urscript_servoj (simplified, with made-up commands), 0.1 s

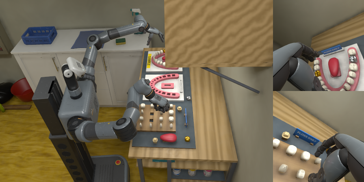R joints 106 47 -88 119 73 -89 114, 533 10 132, 0 0 -100, 94 -34 0, 26, tips 17 17 124, 26 75 125, 6 44 75, -13 40 66. L joints -43 114 47 76 104 -61 12, 540 626 229, 1 0 -100, -96 -29 -1, 96, tips 17 13 122, 29 -106 123, 6 -107 125, -18 -107 121. Torso joints 579. Camera 473 -1008 1270, -6 73 -69, 100 -1 -9
right: servoj([1.8501, 0.8265, -1.5393, 2.0732, 1.2660, -1.5547, 1.9923])
right: rq_move(185)
right: set_thumb([0.017, 0.017, 0.124])
right: set_index([0.026, 0.075, 0.125])
right: set_middle([0.006, 0.044, 0.075])
right: set_ring([-0.013, 0.040, 0.066])
left: servoj([-0.7423, 1.9944, 0.8208, 1.3324, 1.8159, -1.0588, 0.2071])
left: rq_move(0)
left: set_thumb([0.017, 0.013, 0.122])
left: set_index([0.029, -0.106, 0.123])
left: set_middle([0.006, -0.107, 0.125])
left: set_ring([-0.018, -0.107, 0.121])
set_torso([0.579])

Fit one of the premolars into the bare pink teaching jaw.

right: servoj([1.8165, 0.8059, -1.5932, 2.0923, 1.2026, -1.5221, 2.0461])
right: rq_move(186)
right: set_ring([-0.013, 0.040, 0.067])
left: servoj([-0.7414, 1.9943, 0.8216, 1.3316, 1.8158, -1.0607, 0.2066])
